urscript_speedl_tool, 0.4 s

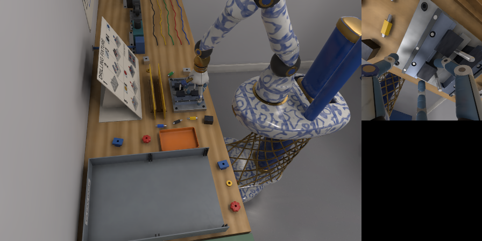R 139 862 826, 0 100 -4, -17 4 98, 75, tips 0 -61 147, 33 19 147, -33 19 147. Base. Camera 910, 6 79 61, 100 -7 0

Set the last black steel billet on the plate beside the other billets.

speedl(in_tool([-0.009, -0.037, -0.047, -0.02, 0.00, 0.04]), a=5)
rq_move(119)
set_thumb([0.000, 0.000, 0.000])
set_index([0.000, 0.000, 0.000])
set_middle([0.000, 0.000, 0.000])
set_base([0.000, 0.000, 0.000])
